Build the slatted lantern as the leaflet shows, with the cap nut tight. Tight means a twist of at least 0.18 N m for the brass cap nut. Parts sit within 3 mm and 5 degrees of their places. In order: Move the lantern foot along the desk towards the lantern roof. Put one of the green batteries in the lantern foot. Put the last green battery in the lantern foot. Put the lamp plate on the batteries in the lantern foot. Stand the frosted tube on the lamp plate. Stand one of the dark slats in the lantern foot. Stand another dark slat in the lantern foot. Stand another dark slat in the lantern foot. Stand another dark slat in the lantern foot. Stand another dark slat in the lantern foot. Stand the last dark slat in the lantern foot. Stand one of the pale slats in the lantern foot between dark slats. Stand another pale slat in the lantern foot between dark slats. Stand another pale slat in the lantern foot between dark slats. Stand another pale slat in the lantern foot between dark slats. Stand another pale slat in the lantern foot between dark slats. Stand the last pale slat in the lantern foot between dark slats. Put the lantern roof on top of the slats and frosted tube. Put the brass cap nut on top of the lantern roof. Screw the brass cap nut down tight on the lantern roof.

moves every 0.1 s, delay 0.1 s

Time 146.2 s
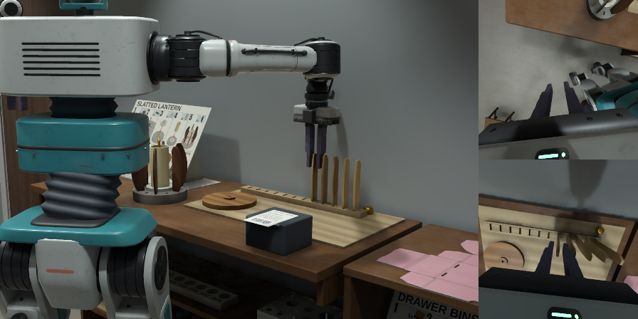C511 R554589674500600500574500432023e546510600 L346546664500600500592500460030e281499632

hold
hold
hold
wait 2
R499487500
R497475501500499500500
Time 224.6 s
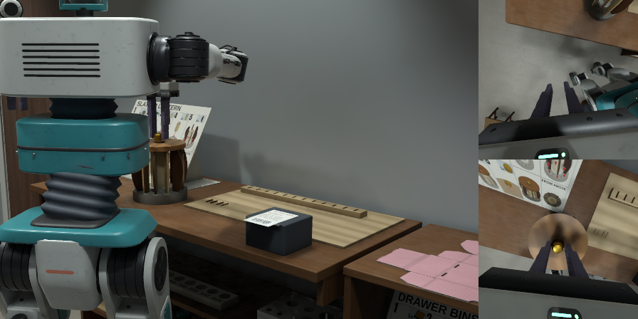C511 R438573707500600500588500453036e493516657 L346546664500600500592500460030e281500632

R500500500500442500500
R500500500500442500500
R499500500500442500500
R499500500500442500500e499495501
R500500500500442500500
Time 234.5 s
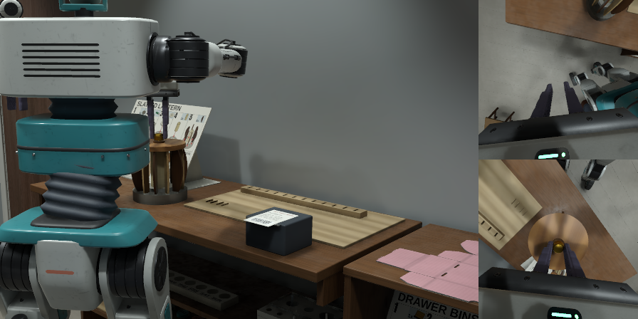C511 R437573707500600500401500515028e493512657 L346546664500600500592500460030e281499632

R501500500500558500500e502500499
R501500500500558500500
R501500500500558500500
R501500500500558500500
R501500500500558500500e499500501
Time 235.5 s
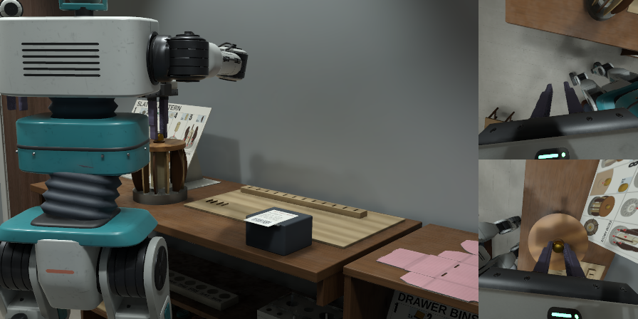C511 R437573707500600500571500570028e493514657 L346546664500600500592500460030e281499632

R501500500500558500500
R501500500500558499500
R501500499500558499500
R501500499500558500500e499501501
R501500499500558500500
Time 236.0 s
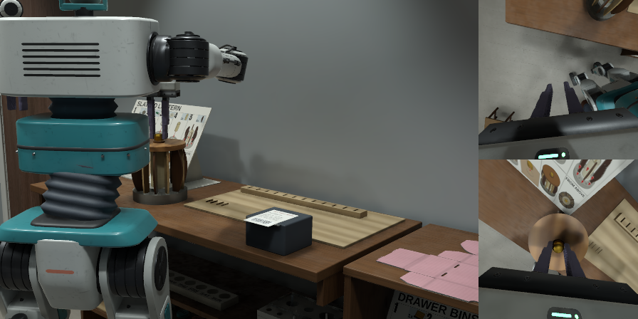C511 R437573707500600500595500467028e493516657 L346546664500600500592500460030e281499632

R501500500500558500500
R501500500500558500500
R501500500500558500500e500501500
R501500499500558500500
R501500499500554500500
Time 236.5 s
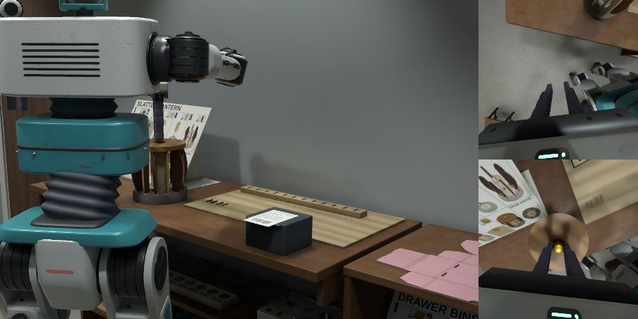C511 R437573707500600500513500401028e493517657 L346546664500600500592500460030e281499632

R501500500500534500500
R501500500500512500500
hold
hold
R501500499500500500510
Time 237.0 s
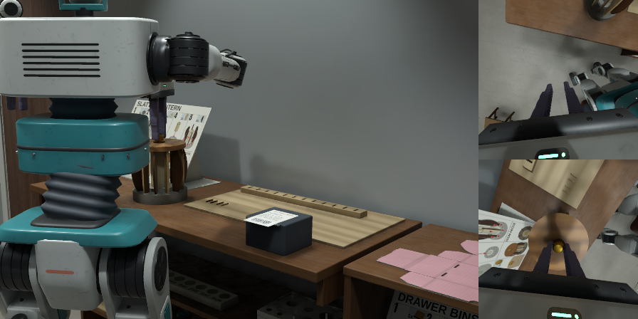C511 R437573707500600500462500408028e492519657 L346546664500600500592500460030e281500632

R501500500500500500508
hold
hold
hold
hold
R499499500500486500500
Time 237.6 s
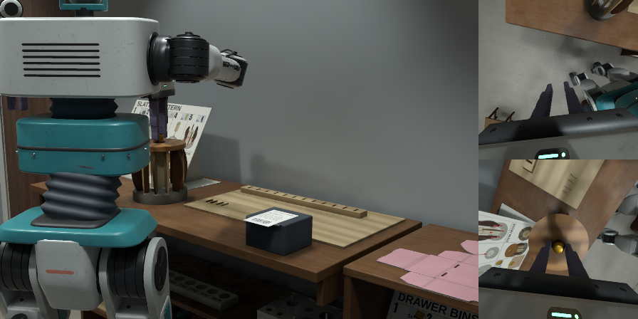C511 R438573707500600500461500408036e492519657 L346546664500600500592500460030e281500632

R499499500500463500500
R500500500500447500500e502494500
R500500500500442500500
R500500499500442500500
R500500500500442500500
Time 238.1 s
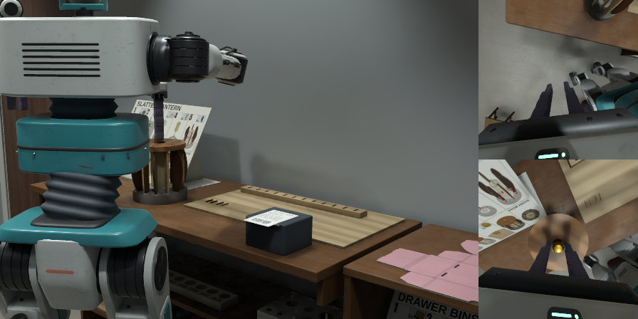C511 R438573707500600500530500405036e493517657 L346546664500600500592500460030e281499632

R500500500500442500500e500495501
R500500500500442500500
R500500500500442500500
R500500500500442500500
R500500500500442499500e500495500
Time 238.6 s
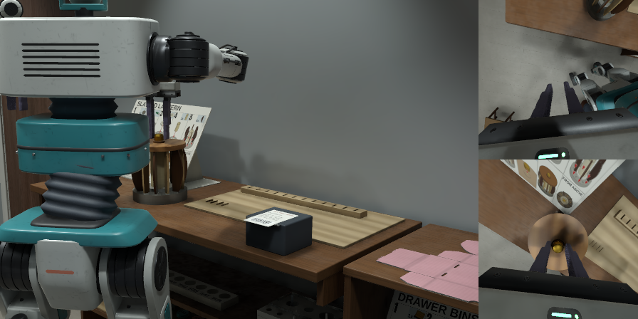C511 R438573707499600500599501484036e493515657 L346546664500600500592500460030e281500632

R500500500500442499500
R499500500500442500500
R500500500500442500500
R500500500500442500500e501495500
R500500500500442500500
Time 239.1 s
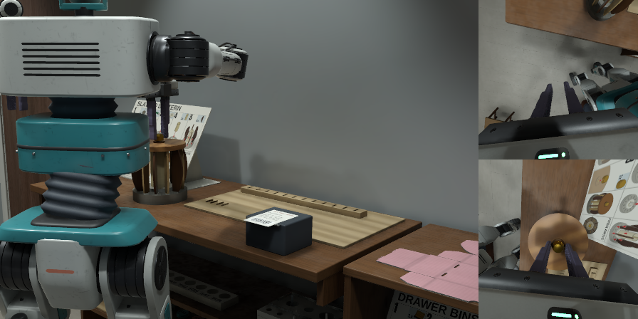C511 R437573707500600500558500581036e493514657 L346546664500600500592500460030e281499632

R500500500500442500500
R500500500500442500500
R500500500500442500500
R500500500500442500500e502496499
R500500500500442500500
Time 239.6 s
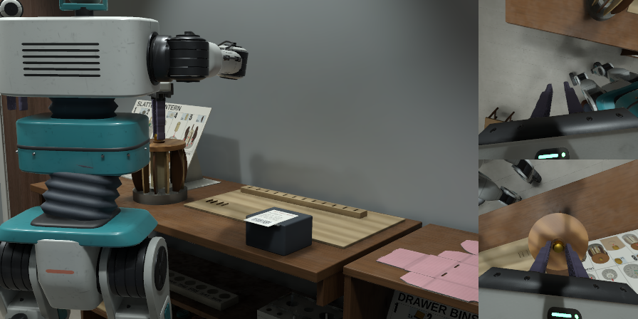C511 R438573707500600500453500588036e493513657 L346546664500600500592500460030e281499632

R500500500500442500500
R500500500500442500500
R500500500500442500500e500498500
R500500500500442500500
R500500500500442501500
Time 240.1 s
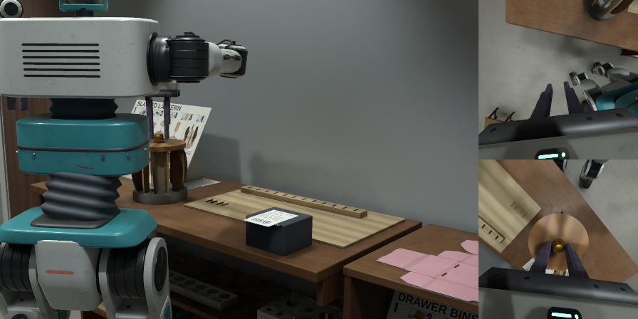C511 R438573707500600499400500498036e493512657 L346546664500600500592500460030e281499632

R500500500500455501463e503497499
R500500500500479500500
R500499500500495500500
hold
hold
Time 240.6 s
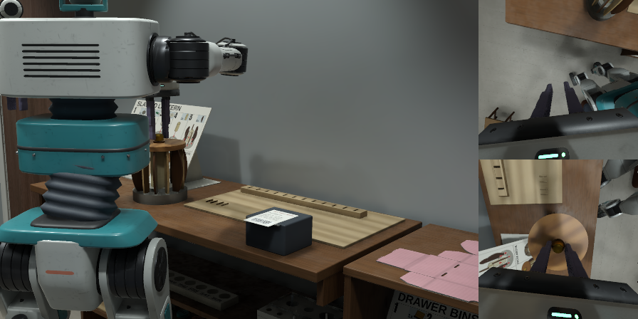C511 R438573707500600500421500439028e494511657 L346546664500600500592500460030e281500633

hold
R500500500500513500500
R500500500500537500500
R500500500500553500500
R500500500500557500500
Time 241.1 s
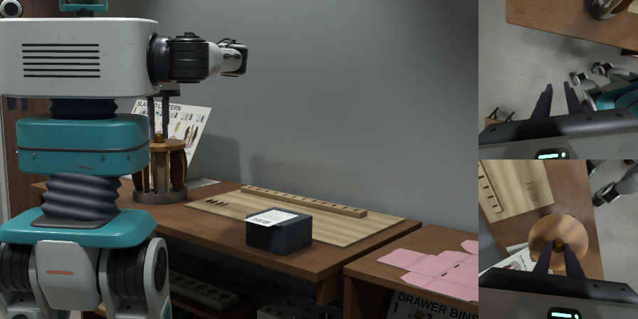C511 R437573707500600500404500471028e493511657 L346546664500600500592500460030e281500633

R501500500500558500500e499499501
R501500500500558500500
R501500500500558500500
R501500500500559499500
R501500500500559499500e501500499
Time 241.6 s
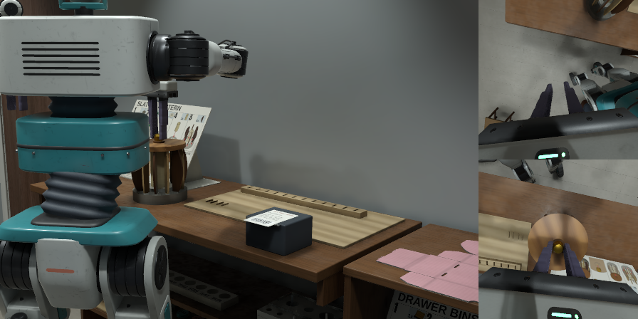C511 R437573707500600500431500573028e493512657 L346546664500600500592500460030e281499632

R501500500500558500500
R501500500500558500500
R501500500500558500500
R501500500500558500500e500501500
R501500499500558500500
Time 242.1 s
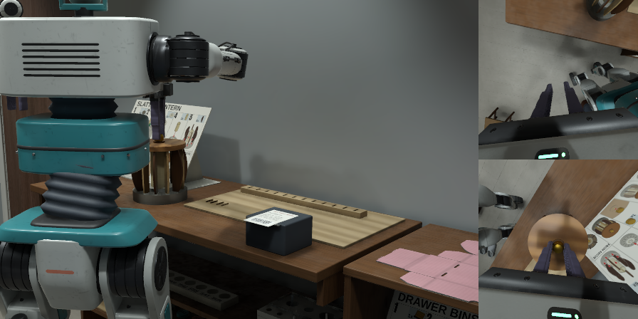C511 R437573707500600500534500594028e493514657 L346546664500600500592500460030e281499632

R501500499500558500500
R501500499499558500500e498501501
R501500499499558500500
R501500499499558500500
R501500499499558500500e501502499
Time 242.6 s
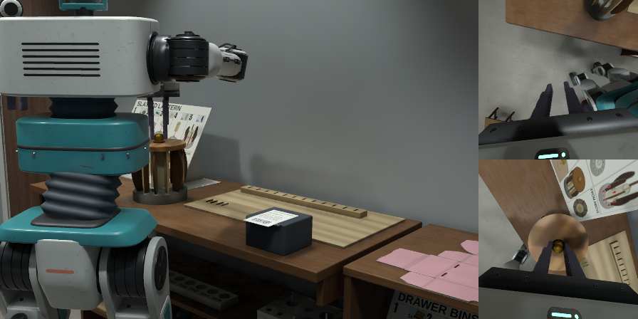C511 R437573707500600500599500511028e493515657 L346546664500600500592500460030e281499632

R501500499500558500500
R501500499500558500500
R500500499500558500500
R500500499500559500500e499503500
R500500499500559500500
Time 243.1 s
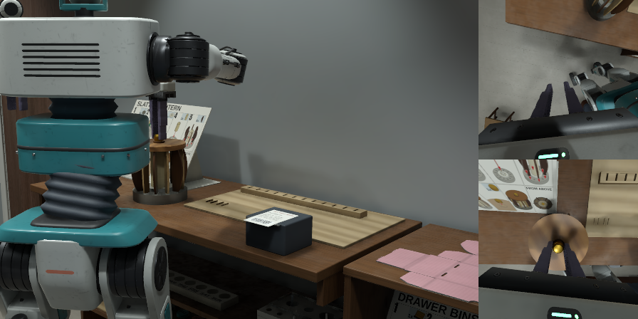C511 R438573707500600500555500416028e493517657 L346546664500600500592500460030e281500632

R500500499500558500500e500501500
R500500499500558500500
R500500499500545500500
R500500500500521500500
hold
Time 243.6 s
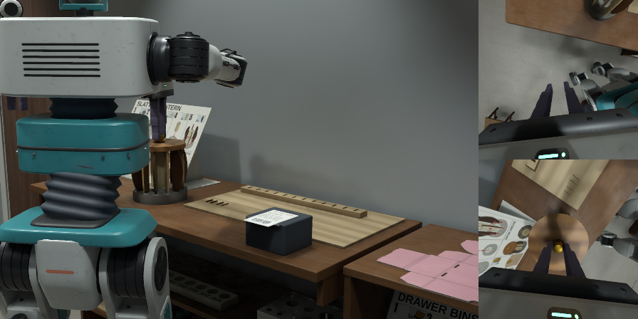C511 R438573707500600500463500407028e492518657 L346546664500600500592500460030e281499632

hold
R500500500500500500510
R500500500500500500508
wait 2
R500500500500496500500
R500500500500477500500
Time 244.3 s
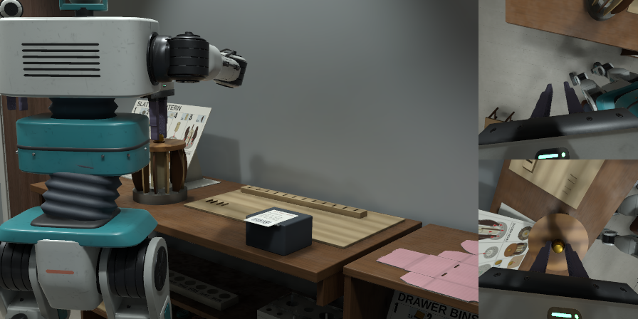C511 R438573707500600500462500408036e492518657 L346546664500600500592500460030e281499632

R500500500500456500500
R500500500500447500500e502494500
R500500500500445500500
R500500500500445500500
R500500500500445500500
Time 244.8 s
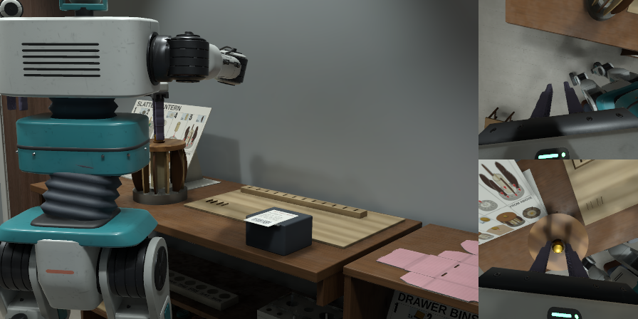C511 R438573707500600500537500407036e493517657 L346546664500600500592500460030e281499632

R500500500500445500500
R500500500499445500500e502495499
R500500500499445500500
R500499500500446500500
R500500500500446500500
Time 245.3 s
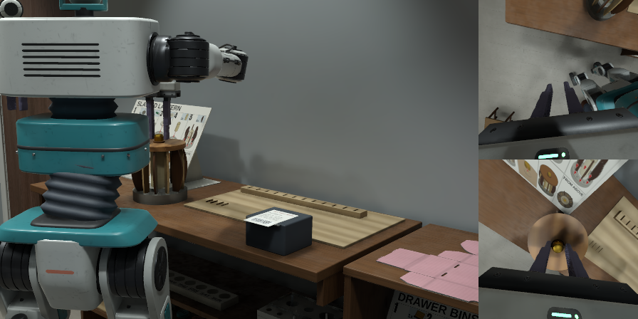C511 R438573707500600500599500485036e493515657 L346546664500600500592500460030e281500632

R500500500500445500500e502496499
R499500500500445500500
R500500500500445500500
R500500500500445500500
R500500500500445500500e502496499
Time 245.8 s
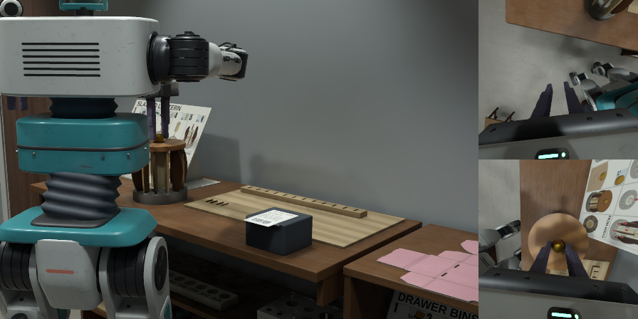C511 R437573707500600500562500578036e493514657 L346546664500600500592500460030e281499632

R500500500500445500500
R500500500500445500500
R500500500500445500500
R500500500500449500463
R500500500500469500500
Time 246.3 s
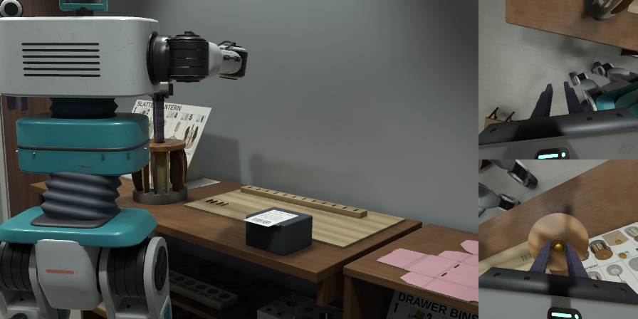C511 R438573707500600500463500593036e493513657 L346546664500600500592500460030e281499632

R500500500500490500500
hold
R501500499500500500500
hold
R500500500500504500500e500498500
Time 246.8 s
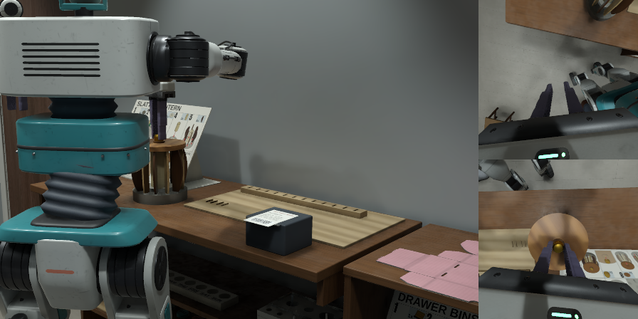C511 R437573707500600500439500579028e493513657 L346546664500600500592500460030e281499632

R500500500500523500500e500498500
R500500500500543500500
R501500500500552500500
R501500500500554500500e501499500
R501500500500554500500
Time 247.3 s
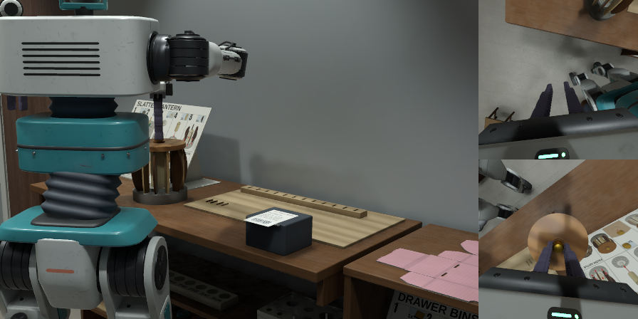C511 R437573707500600500499500600028e493513657 L346546664500600500592500460030e281499632

R500500500500554500500
R500500500500555500500
R500500500500555500500
R501500500500554500500e499501501
R501500500500554500500
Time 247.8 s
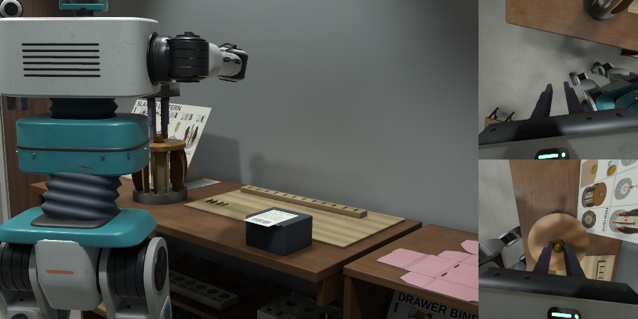C511 R437573707500600500586500552028e493515657 L346546664500600500592500460030e281500632

R501500500500554500500
R501500500500550500500
R501500500500531500500e499499501
R501500500500512500500
hold
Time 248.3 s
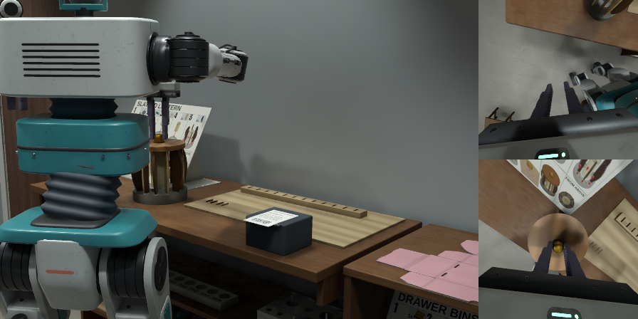C511 R437573707500600500597500476028e493515657 L346546664500600500592500460030e281500632

hold
R501500500500509500500
R501500500500516500500
R501500500500512500500
hold
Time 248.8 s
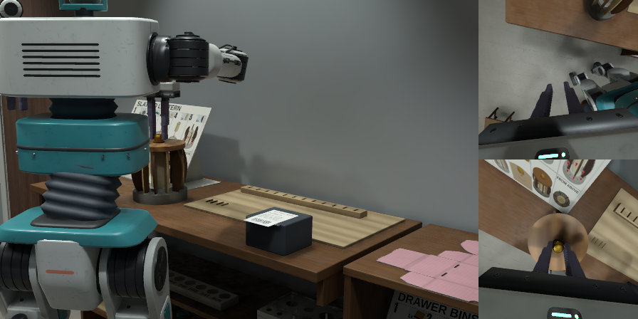C511 R437573707500600500593501463028e493515657 L346546664500600500592500460030e281500632

hold
R501500500500501499521
hold
hold
R501500500499501500500
hold
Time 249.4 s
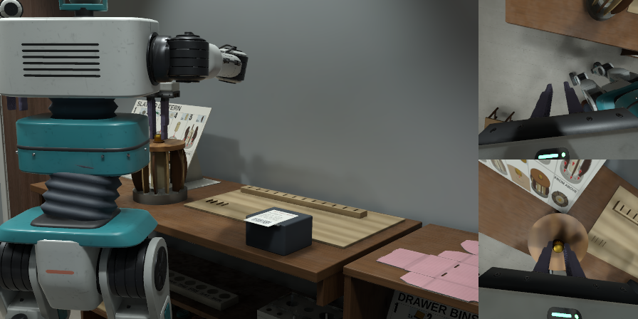C511 R437573707500600500592500461031e493516657 L346546664500600500592500460030e281500632

R499500500500500500500
R499498500
R500485500
R499471499
R495465494
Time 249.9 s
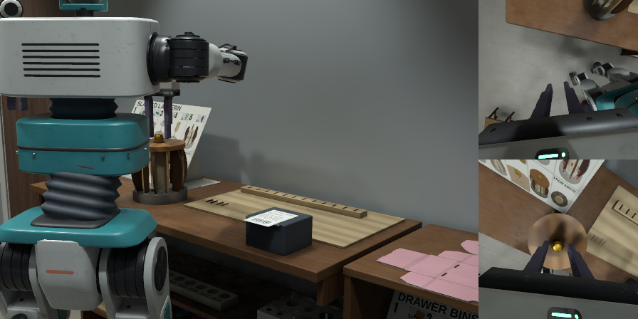C511 R438571707500600500592500460049e493514657 L346546664500600500592500460030e281500632

R490466489e496480501 Le500500500
R483471481e496475501
R477477475e494478501
R478483476e494480500
R483489481e496484499
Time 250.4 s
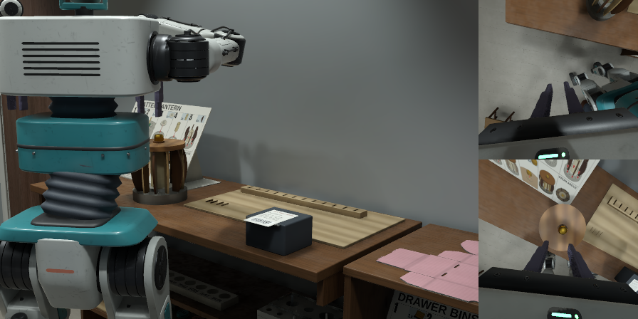C511 R430554699500600500592500460049e491503658 L346546664500600500592500460030e281499632

R491494490e498490499
hold
hold
R500501500
hold
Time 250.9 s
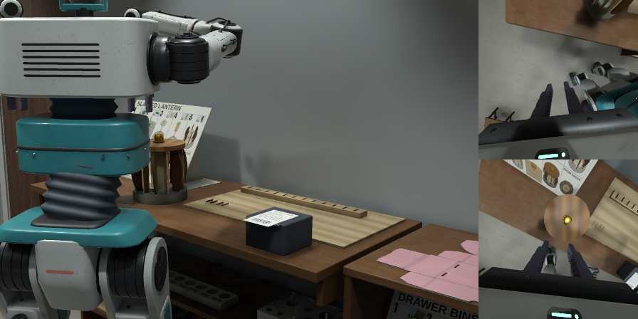C511 R426551694500600500592500460049e490498657 L346546664500600500592500460030e281500632

hold
hold
hold
hold
hold
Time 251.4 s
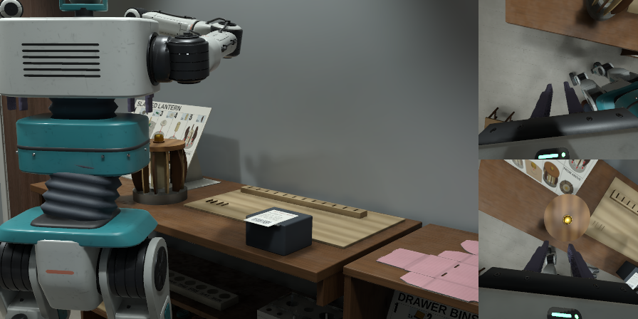C511 R426551694500600500592500461049e490499657 L346546664500600500592500460030e281500632

hold
hold
hold
hold
hold
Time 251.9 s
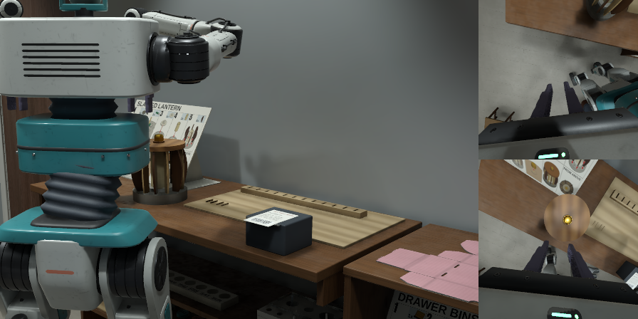C511 R426551694500600500592500460049e490499657 L346546664500600500592500460030e281500632

done
